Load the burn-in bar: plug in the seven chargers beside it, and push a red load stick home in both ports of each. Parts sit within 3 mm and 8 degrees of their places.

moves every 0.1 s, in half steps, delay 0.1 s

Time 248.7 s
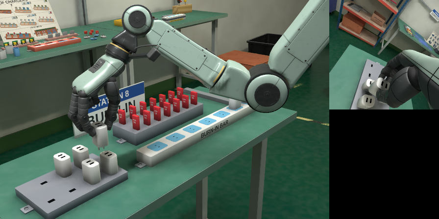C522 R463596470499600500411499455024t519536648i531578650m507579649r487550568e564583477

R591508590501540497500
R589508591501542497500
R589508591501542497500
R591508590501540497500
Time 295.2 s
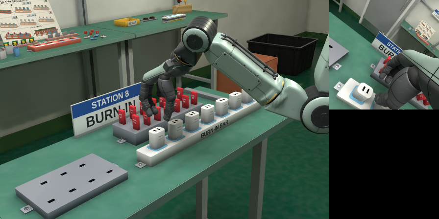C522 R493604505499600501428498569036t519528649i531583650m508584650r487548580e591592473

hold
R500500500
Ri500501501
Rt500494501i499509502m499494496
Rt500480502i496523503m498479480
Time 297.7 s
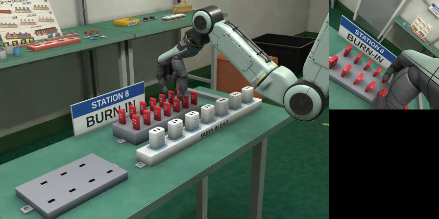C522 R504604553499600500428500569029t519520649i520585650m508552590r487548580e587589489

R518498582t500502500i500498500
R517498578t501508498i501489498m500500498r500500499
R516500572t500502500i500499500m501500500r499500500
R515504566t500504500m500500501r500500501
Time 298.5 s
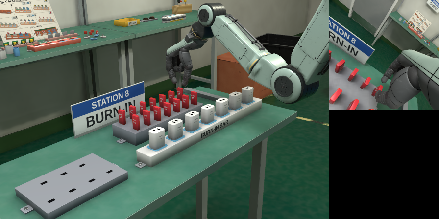C522 R510608582500600499428501569016t520531649i521580650m508552589r487548580e584585503

R502534508
R501534502
R500528500
R499522498
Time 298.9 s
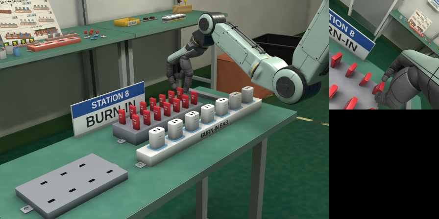C522 R510614582500600499428501569017t520530649i520581650m508552589r487548580e585585502

R499518498
R500512500
R502506499
hold
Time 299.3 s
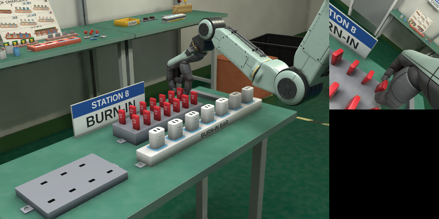C522 R510617582500600499428500569017t520530649i520581650m508552589r487548580e586586501

R500500500
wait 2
Rt500503500i500498500
Rt500506500i500496500
Ri500496500
Rt499505500i500495500
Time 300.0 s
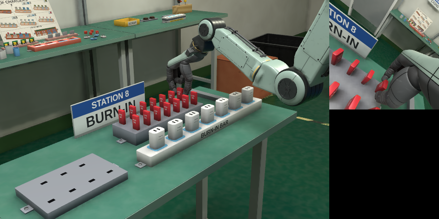C522 R510617582500600500428500569012t520534649i521579650m508552589r487548580e586586501

Rt499504500i500495500
Rt500501500i500499500
Rt501507498i501494498m500500499r500500498
Rt502513496i502488496m500500496r500500496
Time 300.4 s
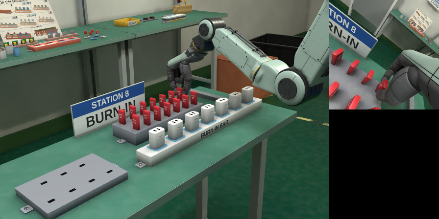C522 R510617582500600500428500569009t519536649i521576650m508552589r487548580e586586501

R500496500t502517495i503484495
R500482500t502516495m500500496r500500496
R500462500i502484495m500500496r500500497
R502436499m500500496r500500497
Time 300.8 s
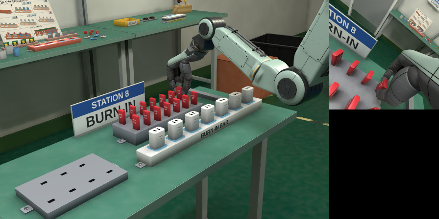C522 R510613582500600500428500569007t520538648i521575650m508553584r487548574e585585502

R509420500m500500496r500501497
R526428499
R547448498500502500500m500500496r500501497
R575472496
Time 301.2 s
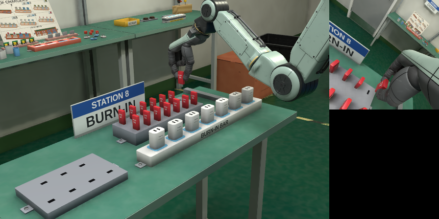C522 R516598582500600500429500570007t520538648i521575650m508553579r487550571e585584504

R599490494m500501497r500501497
R614498493
R618500493499502498500
R614502493m500501499r500501499
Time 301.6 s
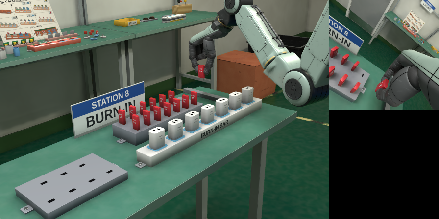C522 R539596581499600501429499571007t520538648i521575650m508554576r487551568e596589499

R605502493
R595502495
R584502496
R571506496499502498500
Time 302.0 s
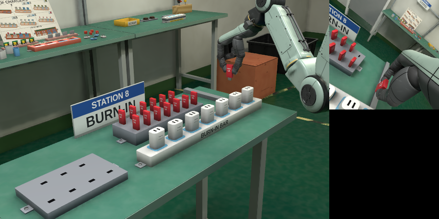C522 R561597579499600501429499571008t520538648i521575650m508554576r487551567e604591495

R556510498
R539518497
R523520498
R511518499
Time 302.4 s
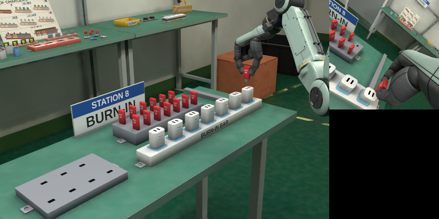C522 R570600579500600500430500571008t520538648i521575650m508554576r487551567e607592491

R503512501
R500506500
hold
hold
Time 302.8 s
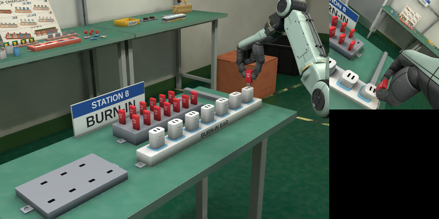C522 R570602579500600500430500571008t520538648i521575650m508554576r487551567e607592490

hold
R500502500
R502506499501500502500
R502510499
R502510499501500502500
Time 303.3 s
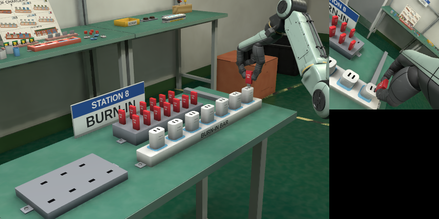C522 R570603579499600501430499571008t520538648i521575650m508554576r487551567e608592489

R502510499
R500512500
R500510500
hold
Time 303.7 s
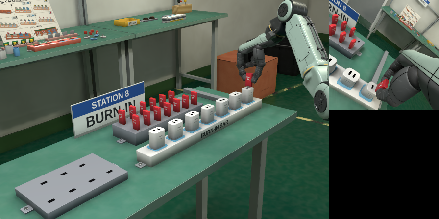C522 R570605579499600501430498571008t520538648i521575650m508554576r487551567e608592488

hold
R500510500
R500516500
R499518498
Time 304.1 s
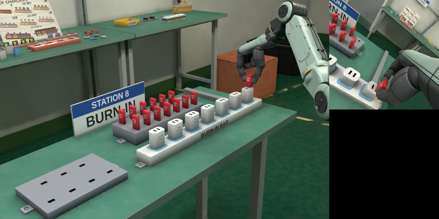C522 R571606579499600501430498571008t520538648i521575650m508554576r487551567e608593487

R500518500
R500516500
hold
hold
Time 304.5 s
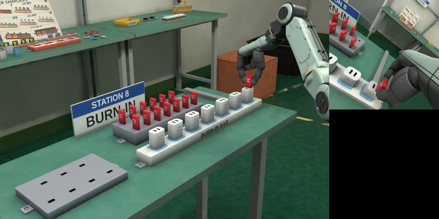C522 R570607579498600502430498571008t520538648i521575650m508554576r487551567e608593486

R500510500t501508498i501492498
R500506500t500501500i500500501
R500506500t500499500i500501500
hold
Rt500499500i500500499
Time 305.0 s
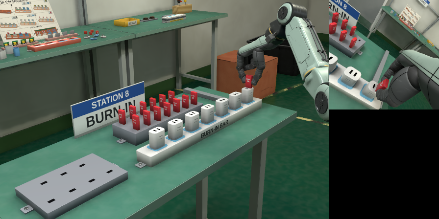C522 R570607579499600501430499571010t520536648i521577650m508554576r487551567e608593486

R500500500t500499500i500501500
Rt500496500i499504500
R500498500
R500488500m500499503r500499502
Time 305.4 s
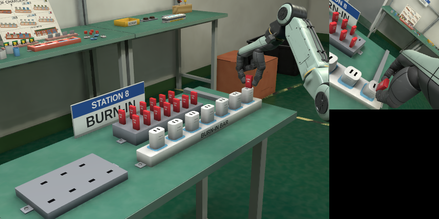C522 R570607579499600501430499571015t519533648i520580650m508554576r487551567e608593486

R500476500t500498500i500501500m500498508r500499506
R498456501m500498509r500497508
R494442501m500500505r500498508
R474452497m500501504r500499506
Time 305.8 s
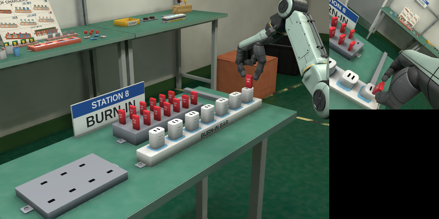C522 R569597579499600501430498571017t519531648i520581650m508552584r487548577e607592491

R447474491m500500503
R414496485m500500503
R390510481499498498500m500500503r500500501
R381518481
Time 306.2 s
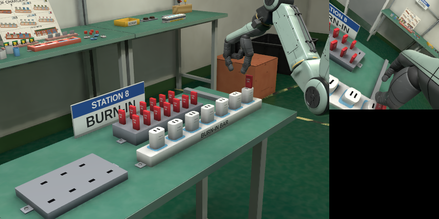C522 R553596576500600500430500571017t519531648i520581650m508552588r487548579e602591494

R383518482500498500500
R393520484
R407524486499498503500
R426534488
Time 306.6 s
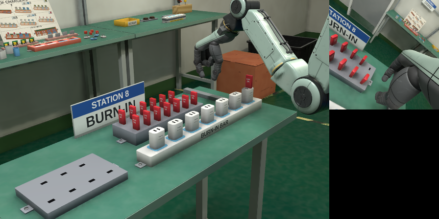C522 R529601572501600500429501570017t519531648i520581650m508553589r487548580e594589495

R447544491501498502500
R474552497
R493552499
R502546499
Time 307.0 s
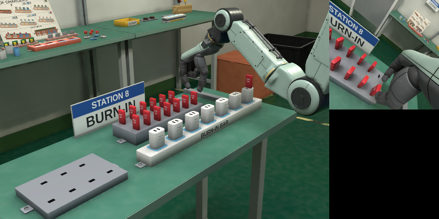C522 R522611571500600500428501569017t519531648i520581650m508553589r487548580e594590492

R502536499
R503524501
R501514502
R500508500
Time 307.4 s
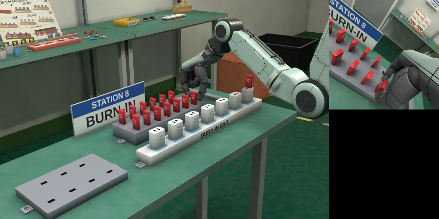C522 R522617571500600500428500569017t519531648i520581650m508553589r487548580e595591490

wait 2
Ri500499500
Rt500504500i500496500
hold
Ri500496500
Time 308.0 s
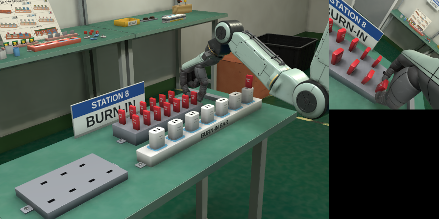C522 R522617571500600500428500569014t519533648i520579650m508553589r487548580e595591490

Rt500503500i500496500
Rt500503500i501496500
Rt500500501i500498500
Rt501504499i501495498m500500499r500500499
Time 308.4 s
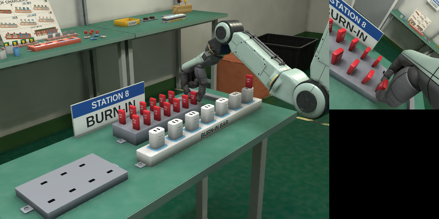C522 R522617571500600500428500570010t519535649i521576650m508553589r487548580e595591490

Rt501511497i502489497m500500496r500500496
Rt501516495i502485495
R500498500m500500496r500500496
R500484500i502485496m500500496r500500497
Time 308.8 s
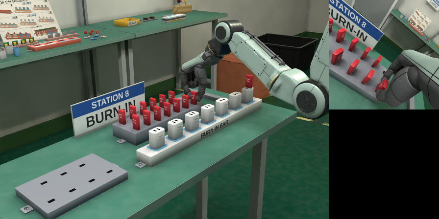C522 R522617571500600500428500570008t519537648i521574650m508553585r487548576e595591490

R500466500t502515496m500500496r500500497
R502440499m500500496r500501497
R507422501m500500496r500501497
R521426503
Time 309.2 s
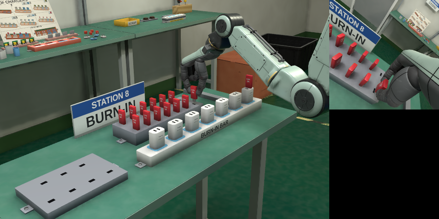C522 R522607571500600500428499570008t519537648i521574650m509553580r487549572e593590493

R540444506m500500497r500501497
R568468508499502498500
R593486510m500501498r500501498
R602496510
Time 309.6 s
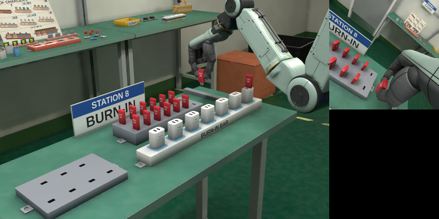C522 R534597573500600500429500570008t519537648i521574650m509553577r487550569e597590494

R603498512500502500500r500501499
R595502511
R584502509499502498500
R570506507
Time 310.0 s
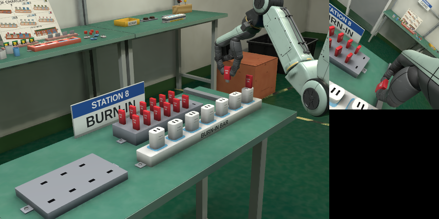C522 R555597575499600501429499571008t519537648i521574650m509554576r487551568e604591492

R558510506
R542516505
R526520503
R512518503
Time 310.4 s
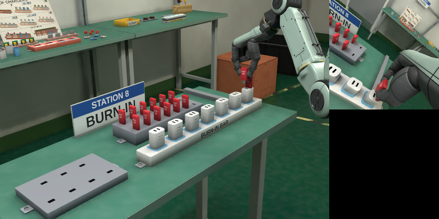C522 R567600576500600500430500571008t519537648i521574650m509554576r487551567e607592489

R503512501
R500506500
hold
hold
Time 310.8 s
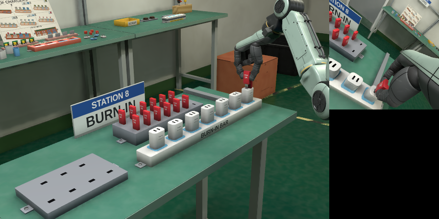C522 R568602576500600500430500571008t519537648i521574650m509554576r487551567e607592488

R500502500
R501504502501502502500
R504506503500502504500
R503508501
R500510500
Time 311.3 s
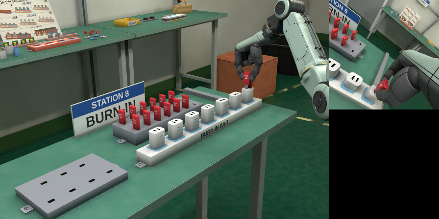C522 R568603577498600500430499572008t519537648i521574650m509554576r487551567e608593487

R500510500
R500510500
R500508500
hold
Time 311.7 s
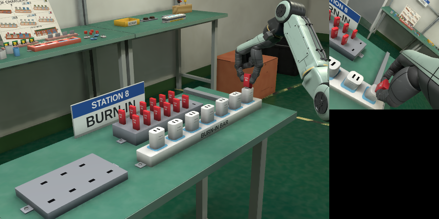C522 R568605577498600500430499572008t519537648i521574650m509554576r487551567e608593486

hold
R499504498
R499508498t503515496
R500514500
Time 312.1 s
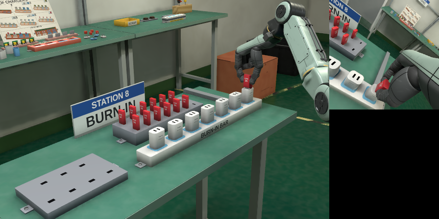C522 R568606577498600500430499572008t519537648i521574650m509554576r487551567e608593486

R500518500
R500516500
R500516500
hold
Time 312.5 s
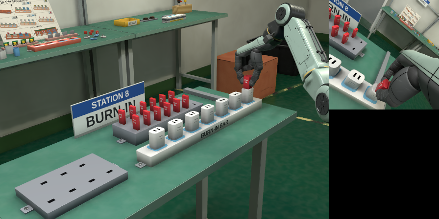C522 R568607577498600501430498572008t520537648i521574650m509554576r487551567e608593485

hold
R500510500t501508498i501492498
R500506500t500501500i500500501
R500504500t500499500i500501500
hold
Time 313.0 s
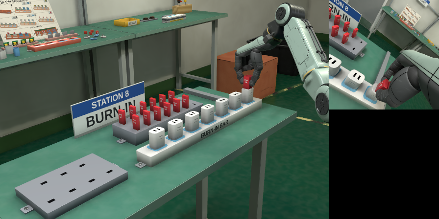C522 R568607577498600500430499572010t520535648i521576651m509554576r487551567e608593485

Rt500499500i500500499
R500502500t500499500i500501500
Rt500495500i499505500m500500501r500500501
R500498500t500494500i499507500m500501504r500498506
R500488500t500496500i499505500m499500506r500499506
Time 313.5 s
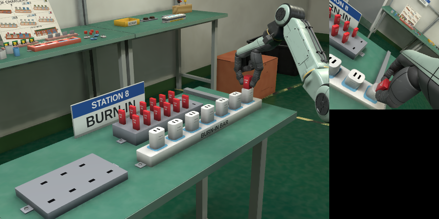C522 R568607577498600500430499572017t520531648i520580650m509554578r487551570e608593485

R500476500t500499500i500502500m500496507r500499507
R498456501t500501500m500498507r500499506
R494442501i500499500m500500506r500498505
R473452499m499502504r500499503
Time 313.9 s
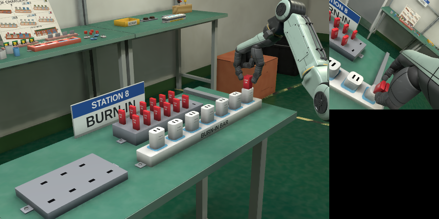C522 R568600577498600500430498572018t520530648i520583650m508551586r487549577e607592490

R448472498m500500503
R414494496m500500502
R390510496499498498500
R378518495
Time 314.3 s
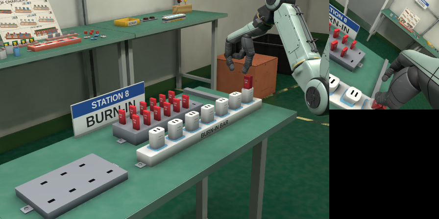C522 R550596576499600500430500571018t520530648i520582650m508552589r487548579e601591494

R374518495
R377518496501498502500
R381518496503496501500
R390520496
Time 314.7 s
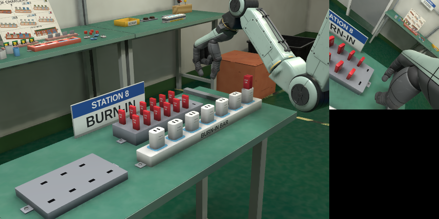C522 R527599575500600499429501571018t520530648i520582650m508552589r487548579e590588498

R401522496
R417528497
R435534497501498502500
R462544498
